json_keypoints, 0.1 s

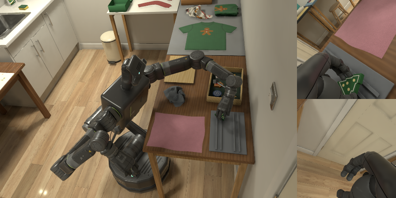R 388 -390 189, 0 0 -100, 100 8 0, 25, tips 15 26 125, 24 67 126, 6 67 125, -10 40 66, -21 39 59. L 590 227 43, 0 0 -100, 2 100 0, 32, tips 16 -22 124, 24 -68 126, 7 -69 125, -10 -40 61, -21 -40 55. Base. Camera 889 -725 1232, -47 52 -72, 82 55 -14
{"right": {"points": [388.7, -389.3, 308.8, 365.8, -391.4, 188.9, 411.1, -387.8, 188.8], "thumb": [15.1, 26.5, 125.0], "index": [23.8, 67.1, 125.6], "middle": [6.0, 66.8, 124.9], "ring": [-10.1, 40.1, 65.6], "little": [-21.0, 39.0, 59.2]}, "left": {"points": [590.6, 227.6, 162.5, 590.9, 253.0, 42.4, 589.8, 201.3, 42.6], "thumb": [15.5, -21.7, 124.4], "index": [24.0, -67.5, 125.7], "middle": [6.7, -69.3, 125.1], "ring": [-9.8, -40.2, 61.0], "little": [-20.8, -39.9, 55.5]}, "base": [0.0, 0.0, 0.000]}

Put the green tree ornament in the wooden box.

{"right": {"points": [388.5, -389.4, 308.9, 365.5, -391.5, 189.0, 410.9, -387.9, 188.9], "thumb": [15.2, 27.3, 124.1], "index": [23.8, 67.0, 125.6], "middle": [6.0, 67.0, 125.4], "ring": [-10.2, 40.2, 65.4], "little": [-20.6, 39.0, 59.1]}, "left": {"points": [590.2, 233.6, 191.9, 588.6, 251.6, 71.9, 590.8, 214.7, 72.0], "thumb": [16.9, -36.3, 120.8], "index": [22.8, -59.1, 123.7], "middle": [6.4, -62.5, 123.0], "ring": [-9.8, -40.2, 59.3], "little": [-20.9, -39.7, 53.8]}, "base": [0.0, -0.1, 0.000]}
